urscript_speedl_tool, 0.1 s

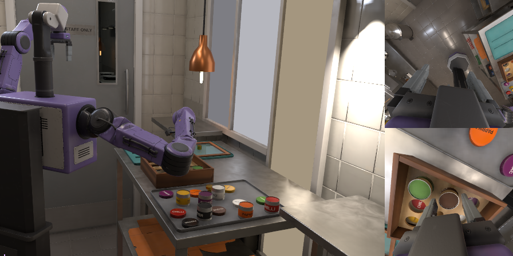R -22 498 1437, 0 100 0, -54 0 -84, 61. L -654 89 1825, 0 100 0, 93 0 -36, 94. Base. Camera 561, 1 22 97, 100 -4 0

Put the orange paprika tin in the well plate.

speedl(in_tool([0.147, 0.062, -0.097, 0.00, 0.00, 0.00]), a=5) # right
rq_move(90) # right
speedl(in_tool([0.000, 0.000, 0.000, 0.00, 0.00, 0.00]), a=5) # left
rq_move(0) # left
set_base([0.000, 0.000, 0.00])
